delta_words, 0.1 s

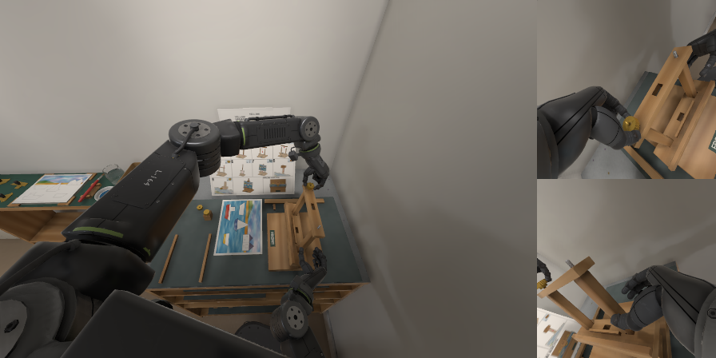R 127 561 223, -8 23 97, 98 21 3, 36, tips 13 15 105, 18 64 105, 3 63 105, -11 64 102, -23 66 92. L 145 458 407, -21 98 0, -90 -19 38, 12, tips 15 -22 104, 13 -56 105, 5 -38 52, -9 -36 47, -18 -35 42. Base. Head 17 46. Camera 721, 0 72 69, 100 0 0

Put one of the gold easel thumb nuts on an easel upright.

R right 0t500500500l500500500 L left 1 down 1 tipaway 4 ccw 18 tipleft 1 open 2t500502500i500498500m500500500r500500500l500500500 B500500500
